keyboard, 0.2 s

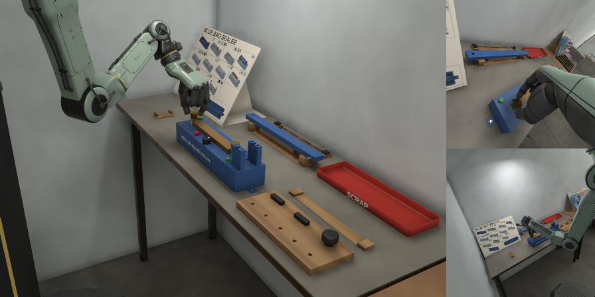R -83 559 1439, 1 100 1, 85 0 -52, 10, tips 12 35 148, 25 76 150, 8 53 77, -13 50 69. Base. Camera 671, 1 43 90, 100 -2 0

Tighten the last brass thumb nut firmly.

> r18 i3 l3 z11 thumb 5 -3 1 index -3 3 1 middle 0 0 5 ring -1 -1 5
